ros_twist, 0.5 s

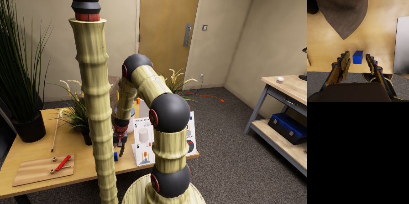R 460 226 53, -2 17 -98, 13 -98 -17, 51. Base. Camera -303 134 943, 83 -13 -54, -11 -99 7

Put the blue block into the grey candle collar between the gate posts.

twist: {linear: {x: 0.000, y: -0.001, z: 0.000}, angular: {x: 0.00, y: 0.00, z: 0.00}}
gripper: {position: 0.015}
cmd_vel: {linear: {x: 0.000, y: 0.000}, angular: {z: 0.000}}
